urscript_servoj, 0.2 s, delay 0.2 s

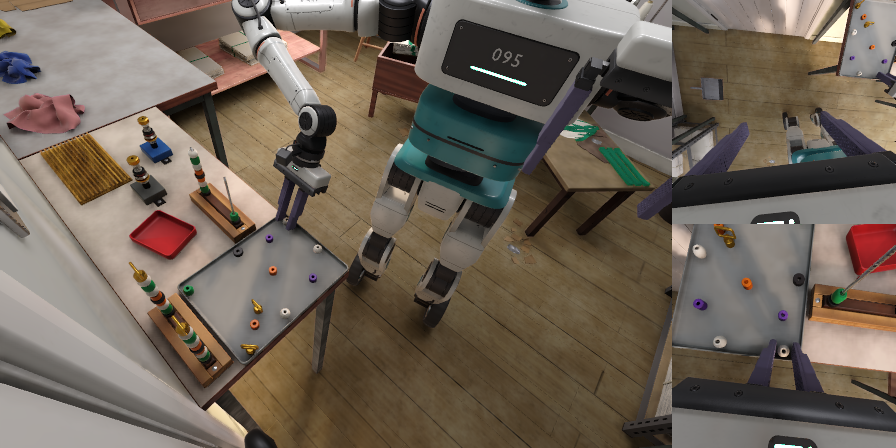R joints 72 70 -101 130 -136 70 86, 401 -301 22, 36 -9 -93, -25 -97 0, 28. L joints 131 37 -94 99 126 -104 66, 380 159 393, 0 0 -100, 0 -100 0, 128. Torso joints 393. Base. Camera 802 9 667, -56 -25 -79, -49 87 8
servoj([1.2561, 1.2234, -1.7604, 2.2738, -2.3796, 1.2257, 1.5009]) # right
rq_move(200) # right
servoj([2.2865, 0.6545, -1.6467, 1.7361, 2.1999, -1.8238, 1.1434]) # left
rq_move(0) # left
set_torso([0.393])
set_base([0.000, 0.000, 0.0000])

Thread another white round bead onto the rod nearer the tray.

servoj([1.2563, 1.2244, -1.7605, 2.2735, -2.3788, 1.2244, 1.4981]) # right
rq_move(223) # right
